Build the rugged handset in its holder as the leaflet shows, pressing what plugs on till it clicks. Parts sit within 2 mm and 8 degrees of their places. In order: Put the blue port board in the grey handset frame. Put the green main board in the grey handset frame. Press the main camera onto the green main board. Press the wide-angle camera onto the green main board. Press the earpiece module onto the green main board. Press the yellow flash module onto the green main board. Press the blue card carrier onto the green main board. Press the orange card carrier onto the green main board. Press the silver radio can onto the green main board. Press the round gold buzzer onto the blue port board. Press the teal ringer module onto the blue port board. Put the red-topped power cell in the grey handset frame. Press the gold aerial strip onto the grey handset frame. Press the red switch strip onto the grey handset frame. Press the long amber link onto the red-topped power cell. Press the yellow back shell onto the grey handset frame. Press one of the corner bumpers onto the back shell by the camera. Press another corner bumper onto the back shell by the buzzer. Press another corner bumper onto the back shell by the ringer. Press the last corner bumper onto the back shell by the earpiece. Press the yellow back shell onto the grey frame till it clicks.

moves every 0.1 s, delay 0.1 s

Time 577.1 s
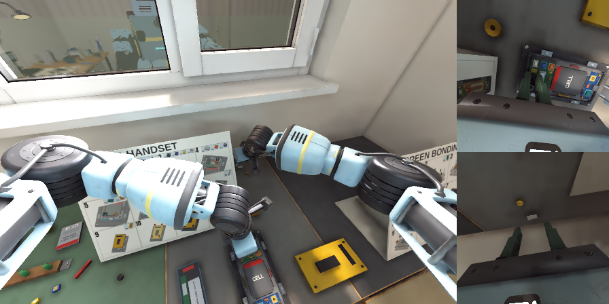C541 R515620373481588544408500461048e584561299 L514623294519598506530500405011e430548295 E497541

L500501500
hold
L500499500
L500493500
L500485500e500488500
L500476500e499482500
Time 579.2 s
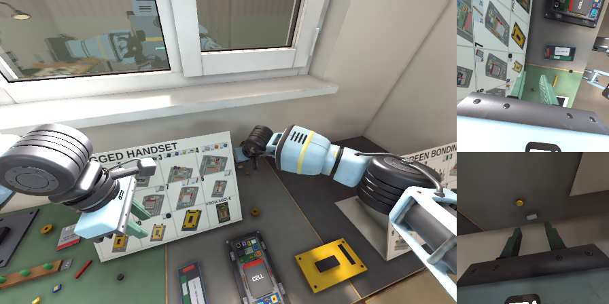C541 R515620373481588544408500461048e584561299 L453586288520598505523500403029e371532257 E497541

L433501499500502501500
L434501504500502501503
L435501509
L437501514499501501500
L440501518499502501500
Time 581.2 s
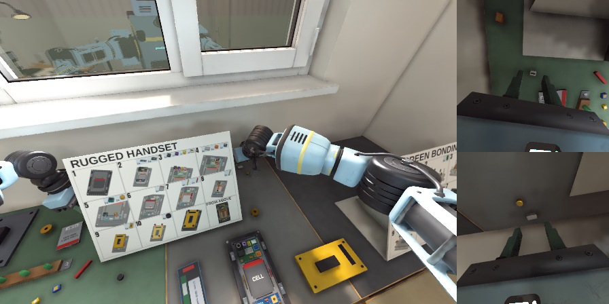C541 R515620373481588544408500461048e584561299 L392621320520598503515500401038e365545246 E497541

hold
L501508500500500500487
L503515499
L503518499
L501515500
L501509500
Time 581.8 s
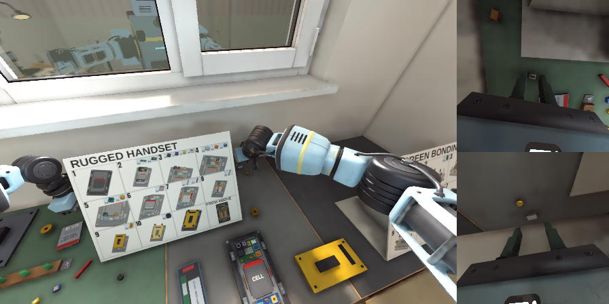C541 R515620373481588544408500461048e584561299 L392626320520598503515500401025e365547247 E497541

L501503500500500500475
hold
hold
hold
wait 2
R511495494 L499493500
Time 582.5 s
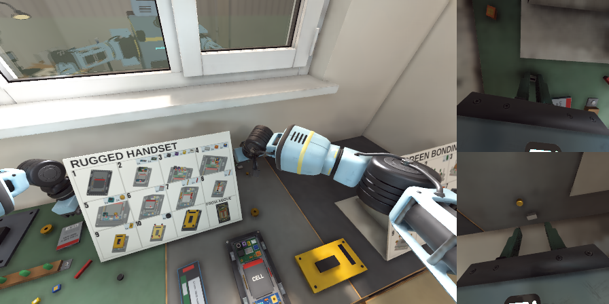C541 R515620373481588544408500461048e584561299 L393628320520598503515500401013e365548248 E497541

R523490487499500500500 L497486499
R535483480496500499500 L493484489
R542478473493500497500 L487485478
R543475465491500496500e542479485 L481477470500502500500
R540476457490500496500 L480465466500504500500
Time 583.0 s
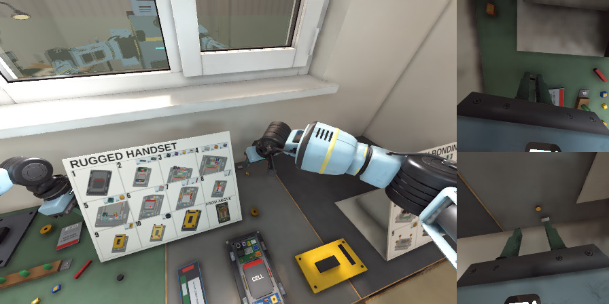C541 R529614365483590540408500461048e598557295 L389622315520598503515500401013e362546241 E497541

R539482451490500496500 L483452471500508501500
R538489447489500496500 L490444478500512502500
R537493445489500496500 L504442483500514502500
R537494444489499495500 L519447485499515501500
R537494444489499495500e533489470 L536463484499514501500
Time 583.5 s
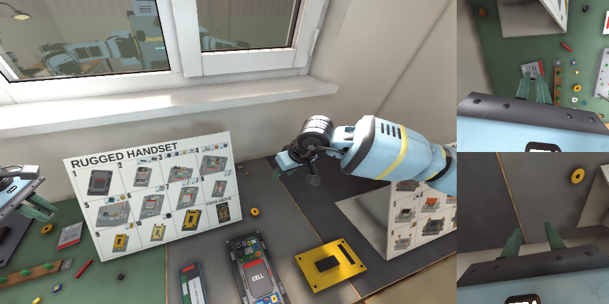C541 R550605339490597523408500461048e620550283 L384597301518598501498502400013e358541225 E497541

R537493445489500496500 L549479483500514501500
R537493445489500496500 L556491483500514500500e502494513
R535493446490500496500 L558498484499514500500e503493519
R531494453492500497500 L560500485499514500500e506491527
R526496461494500498500 L562501486499514500500
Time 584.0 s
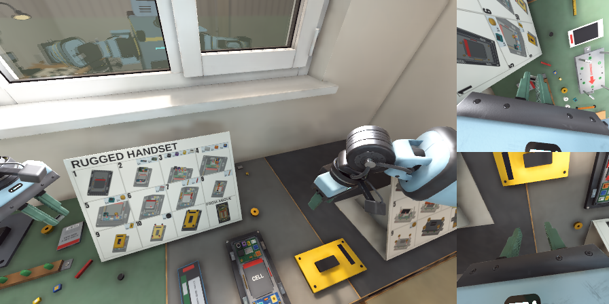C541 R570602310498600506408500461048e636545265 L409586292515599497473501404013e359538230 E497541

R519496472 L563499491500514500500
R513498481498500499500 L564500495500515500500
R507499490 L565500500500515500500e529489557
L566501504499515499500e537489559
L565500506499515499500e544490557
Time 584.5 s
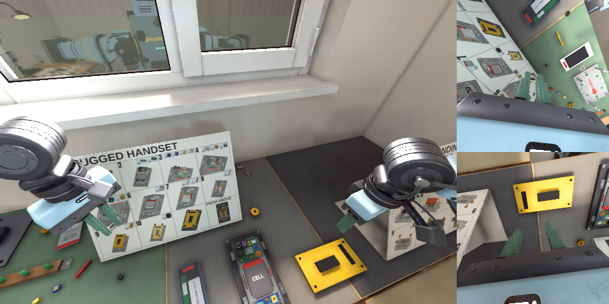C541 R579600296500600500408500461048e643544253 L443586288512599492448500415013e369533255 E497541

L564500505499514499500e548493552
L564500506500514499500e555495548
L565500506500515499500e559498543
L565499506500515499500e560497536
L564500506499514499500e562500530
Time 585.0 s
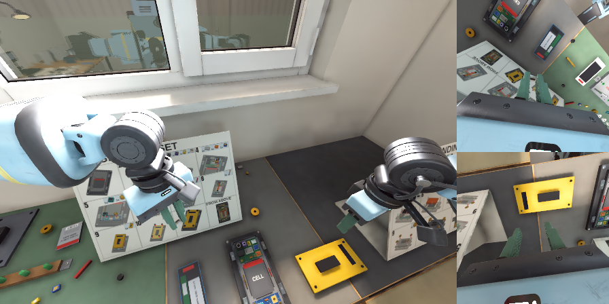C541 R579599296500600500408500461048e643544253 L478586291510599488426499433013e397529283 E497541

L563501506499514499500e563503524
L563504506499515498500e563505518
L559514506500515498500
L552528505500514498500
L533544503500513499500
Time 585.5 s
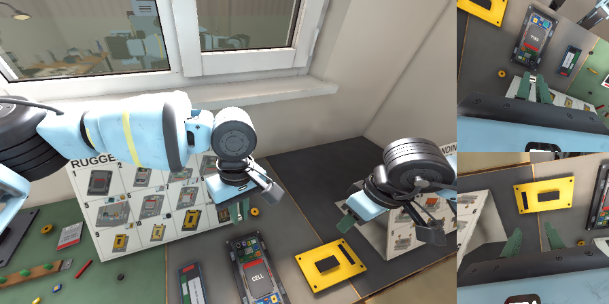C541 R579600296500600500408500461048e643544253 L511589295507598483410499455013e431532295 E497541

L514554502500510499500e519531502
L503553502500506499500e507528500
L499544501500502499500e502524499
L499534500e501519499
L500526500e501514499
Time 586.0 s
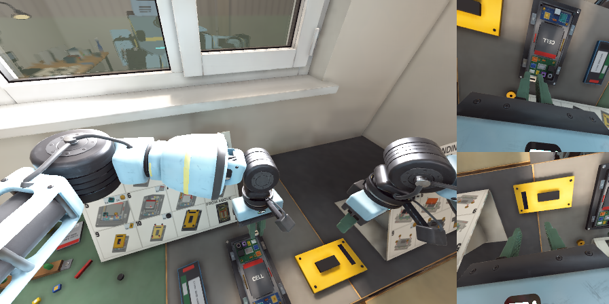C541 R579600296500600500408500461048e643544253 L521613296506598481405500470013e443547296 E497541

L500513501
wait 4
L500500500
hold
hold
L500503499
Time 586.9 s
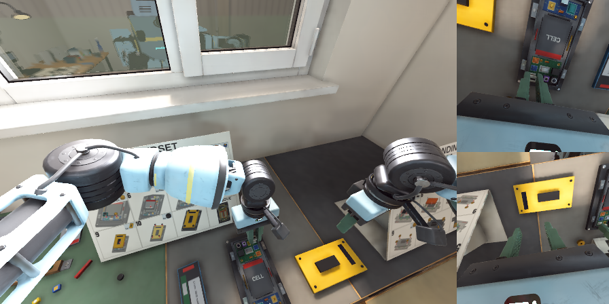C541 R579600296500600500408500461048e643544253 L521620296506598481405500469013e443550296 E497541

L500506499500499500500
L500507499
L500505500
L500504500
L500504500
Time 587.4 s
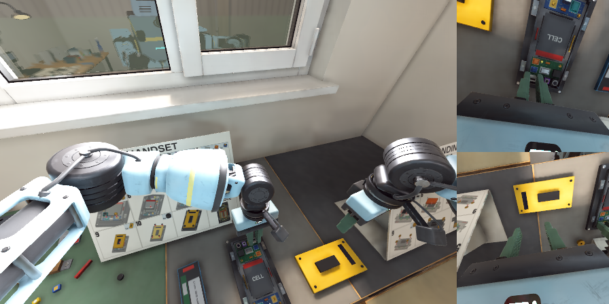C541 R579600296500600500408500461048e643544253 L521623295506598481405500469013e443552295 E497541

L500505499
L500506499
L500510499
L500514499
L500515498
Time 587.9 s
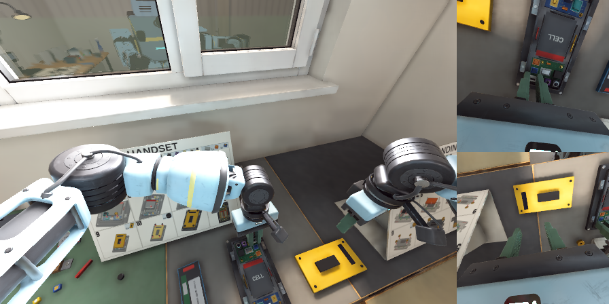C541 R579600296500600500408500461048e643544253 L521624296507598481405500469013e443553296 E497541

hold
hold
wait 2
L499509499
L499504500
L499501500
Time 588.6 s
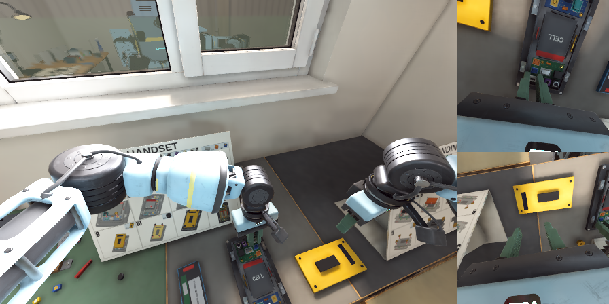C541 R579600296500600500408500461048e643544253 L521624296507598481405501469013e443553295 E497541

L499499500
L500498500
hold
hold
hold
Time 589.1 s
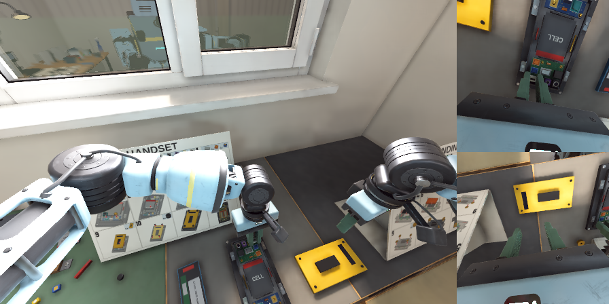C541 R579600296500600500408500461048e643544253 L521623295506598481405500469013e443553295 E497541

hold
L499501500
L499502500500500500510
L499502500500500500505
hold
hold
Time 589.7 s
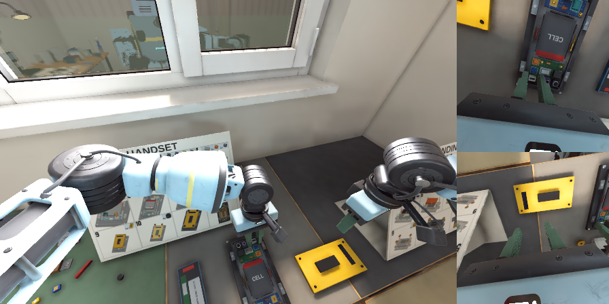C541 R579600296500600500408500461048e643544253 L520624295507598481405500469018e443553295 E497541

L500499500
L500493500
L500485500e499490501
L500477500e499484502
L500469500500500500503e498481502
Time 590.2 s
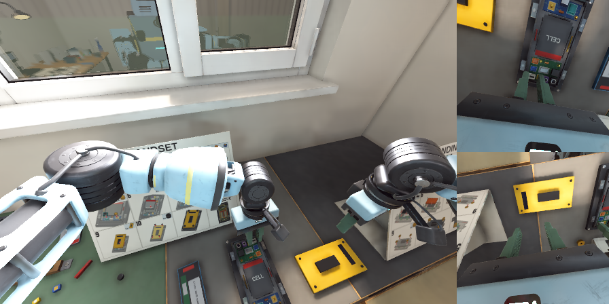C541 R579600296500600500408500461048e643544253 L520619295507598481405500469018e442551296 E497541

L500458501e497476501
L497447501500499501500e495470500
L487444501501497501500e485467499
L474450502501496501500e475472498
L457463504501496502500e460478495
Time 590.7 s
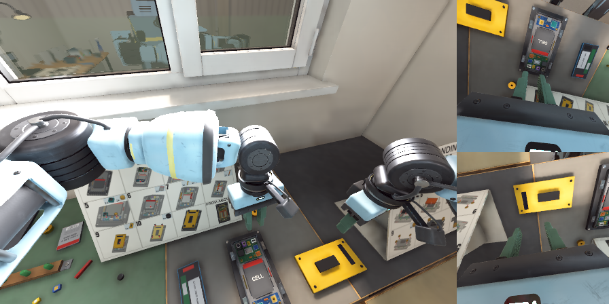C541 R579600296500600500408500461048e643544253 L517594296506598483406500466021e439537296 E497541

L444480504501496502504e448486491
L438492504502496501500e443494487
L436499504502496501500e441498482
L436500504501496502500e443501478
L437500504501496502500e447500474
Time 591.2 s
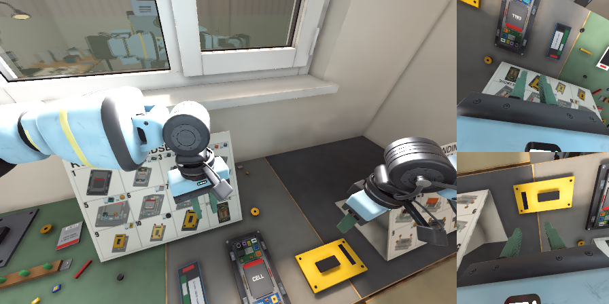C541 R579599296500600500408500461048e643544253 L486586297505599487409499459025e411530290 E497541

L436502503502496502500e447502469
L436501500502495502503e448503464
L437500494501495502500e452503460
L438500488502496502500e453505454
L440499482502496502500e456506449
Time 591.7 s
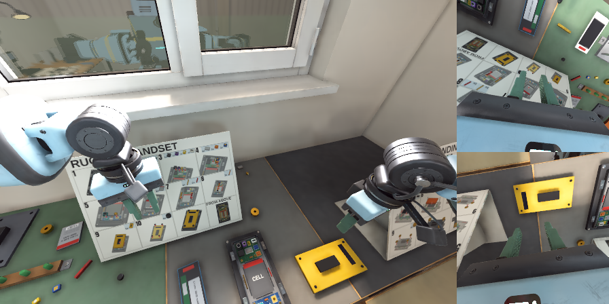C541 R579600296500600500408500461048e643544253 L452586296504599490413499451028e382531271 E497541

L441500476501496502503e460506444
L443499473502496501500
L443500470502496501500
L443500470502495502500
L443500470502495502500
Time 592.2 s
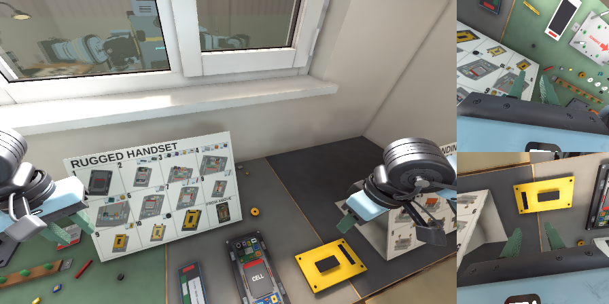C541 R579600296500600500408500461048e643544253 L420586282503600494417499445031e362536239 E497541

L444501471501496502500
L444504471501496501503
L448515473502495501500e503515436
Re500502500 L455529476502495502500e508515445
L471544485502496502500e506509464
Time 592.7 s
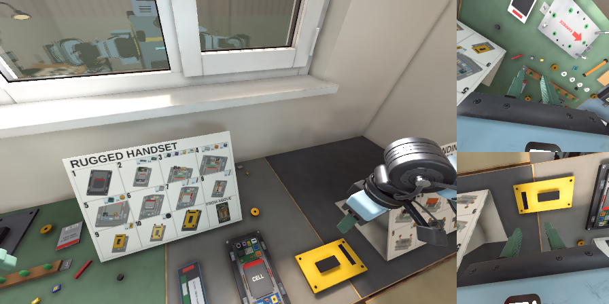C541 R579599296500600500408500461048e643544253 L391590266501600498422500437034e358543201 E497541

L486553494502497501503e503502483
L496552497e500500498
L499543499e498499504
L500533500e497499507
L501523500e498500506
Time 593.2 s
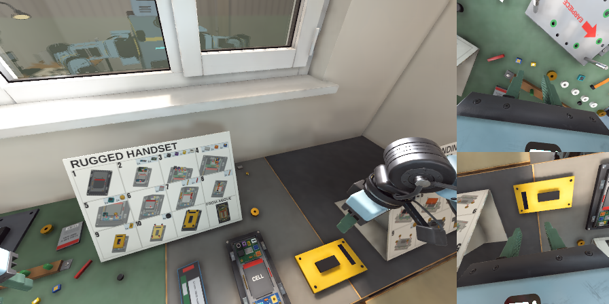C541 R579600296500600500408500461048e643544253 L386616263500600500424500435037e360546192 E497541

L501512500
hold
hold
hold
hold
L501506498500495500493
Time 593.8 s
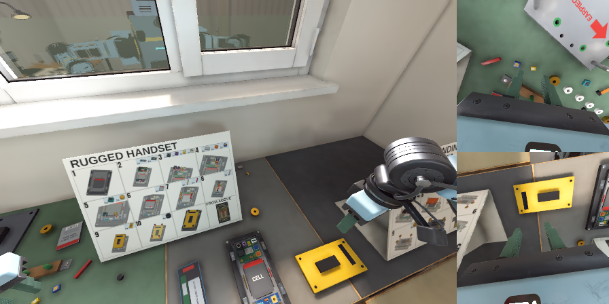C541 R579599296500600500408500461048e643544253 L386620263500600500424500435037e359545194 E497541

L503512496500490500486
L503513496500489500500
L503512497500490500500
L501512499500493500500
L500512499
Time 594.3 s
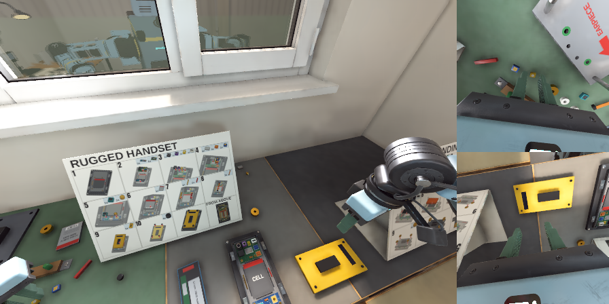C541 R579599296500600500408500461048e643544253 L387626262500600500436500423023e359545194 E497541

L500507499
L501502500500501500477
hold
L500500500
hold
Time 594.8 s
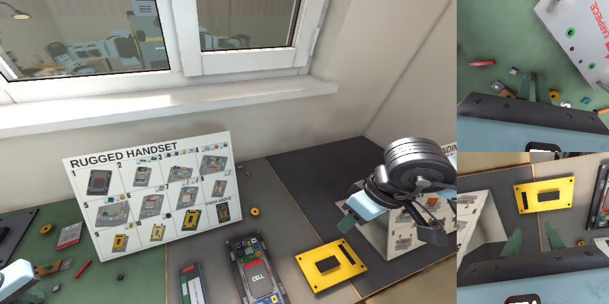C541 R579599296500600500408500461048e643544253 L387628262500600500436500423011e359545196 E497541

hold
hold
L499493500
L499485501
L500476501e501502491
L500469500500499500500e503503489
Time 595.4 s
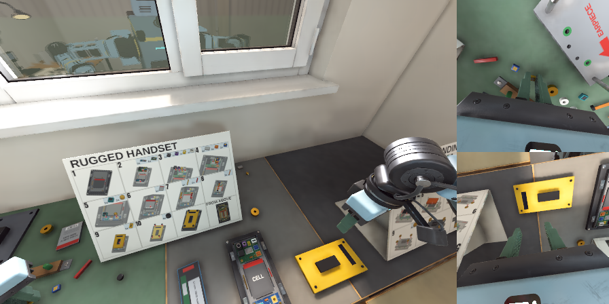C541 R579599296500600500408500461048e643544253 L387624262500600500436500423011e359545194 E497541

L500457501500498500500e502504489
L500447501499497500500
L505442503499494500500
L514442507500490500500
L529453516500489500500
